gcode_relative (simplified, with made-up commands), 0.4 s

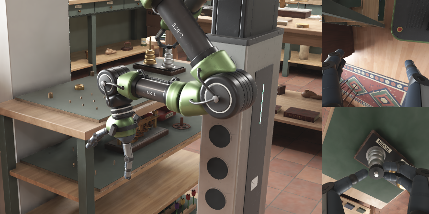R 550 -676 125, 0 1 -100, 76 65 0, 28, tips 0 -23 129, 12 22 130, -12 22 130. L 176 215 -8, 39 -2 -92, -92 5 -39, 126, tips 0 75 145, 12 -74 147, -12 -74 147. Base. Camera -634 1198 565, 52 -80 -31, -83 -55 3

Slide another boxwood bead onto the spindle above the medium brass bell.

T1 G91 G1 X-2.3 Y5.2 Z14.7 A0.1 B0.1 C0.5 S24.8
T1 M100 (thumb) 0.0 1.7 0.0
T1 M100 (index) 0.0 -2.5 -0.3
T1 M100 (middle) 0.0 -1.5 0.1
